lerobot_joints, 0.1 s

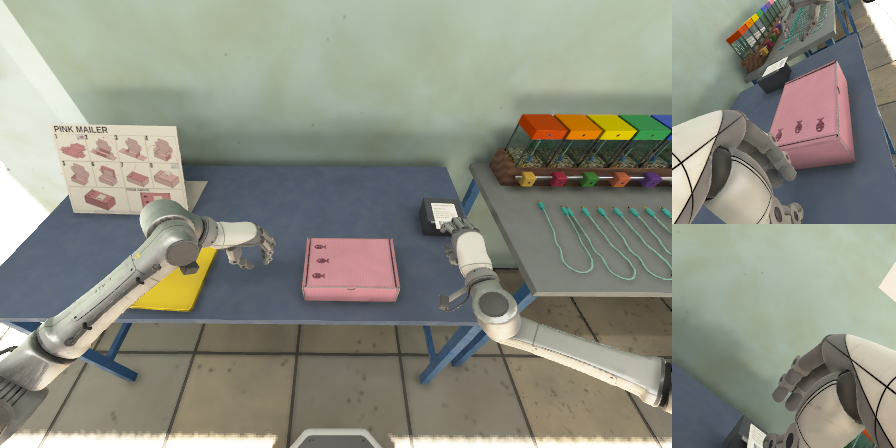R joints 14 59 -58 107 -61 -52 117, 594 -290 157, 76 -1 -65, 65 5 76, 32, tips 15 27 134, 25 74 135, 6 75 136, -11 76 131. L joints 16 45 -26 124 60 -68 -13, 530 197 147, 5 -8 -100, -49 87 -9, 24, tips 16 -32 133, 25 -71 135, 6 -74 135, -11 -75 131. Torso joints 833. Base. Head 0 48. Camera 132 0 730, 67 0 -74, 0 -100 0
{"right_j1.pos": 13.7, "right_j2.pos": 59.2, "right_j3.pos": -57.7, "right_j4.pos": 106.5, "right_j5.pos": -61.1, "right_j6.pos": -51.8, "right_j7.pos": 116.9, "right_grip.pos": 31, "right_thumb_x.pos": 14.6, "right_thumb_y.pos": 26.6, "right_thumb_z.pos": 134.3, "right_index_x.pos": 24.9, "right_index_y.pos": 74.3, "right_index_z.pos": 135.1, "right_middle_x.pos": 6.1, "right_middle_y.pos": 74.7, "right_middle_z.pos": 135.8, "right_ring_x.pos": -11.0, "right_ring_y.pos": 75.6, "right_ring_z.pos": 131.1, "left_j1.pos": 16.1, "left_j2.pos": 45.3, "left_j3.pos": -25.6, "left_j4.pos": 123.8, "left_j5.pos": 60.1, "left_j6.pos": -67.5, "left_j7.pos": -12.8, "left_grip.pos": 23, "left_thumb_x.pos": 15.6, "left_thumb_y.pos": -32.0, "left_thumb_z.pos": 133.2, "left_index_x.pos": 24.7, "left_index_y.pos": -71.3, "left_index_z.pos": 134.9, "left_middle_x.pos": 6.0, "left_middle_y.pos": -73.6, "left_middle_z.pos": 134.8, "left_ring_x.pos": -11.4, "left_ring_y.pos": -75.3, "left_ring_z.pos": 131.2, "t1.pos": 832.5, "forward.pos": 0.0, "left.pos": 0.0, "turn_left.pos": 0.0, "pan.pos": 0.0, "tilt.pos": 47.9}

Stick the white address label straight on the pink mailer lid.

{"right_j1.pos": 12.1, "right_j2.pos": 58.3, "right_j3.pos": -54.8, "right_j4.pos": 99.0, "right_j5.pos": -72.3, "right_j6.pos": -54.3, "right_j7.pos": 129.3, "right_grip.pos": 30, "right_thumb_x.pos": 14.7, "right_thumb_y.pos": 26.7, "right_thumb_z.pos": 134.7, "right_index_x.pos": 24.9, "right_index_y.pos": 74.3, "right_index_z.pos": 135.1, "right_middle_x.pos": 6.1, "right_middle_y.pos": 74.6, "right_middle_z.pos": 135.8, "right_ring_x.pos": -11.0, "right_ring_y.pos": 75.0, "right_ring_z.pos": 131.1, "left_j1.pos": 15.5, "left_j2.pos": 45.8, "left_j3.pos": -25.1, "left_j4.pos": 124.0, "left_j5.pos": 60.5, "left_j6.pos": -67.4, "left_j7.pos": -12.8, "left_grip.pos": 31, "left_thumb_x.pos": 14.1, "left_thumb_y.pos": -26.2, "left_thumb_z.pos": 133.5, "left_index_x.pos": 24.7, "left_index_y.pos": -74.5, "left_index_z.pos": 135.1, "left_middle_x.pos": 7.1, "left_middle_y.pos": -74.6, "left_middle_z.pos": 135.0, "left_ring_x.pos": -11.4, "left_ring_y.pos": -75.3, "left_ring_z.pos": 131.3, "t1.pos": 832.4, "forward.pos": 0.0, "left.pos": 0.0, "turn_left.pos": 0.0, "pan.pos": 0.2, "tilt.pos": 47.9}
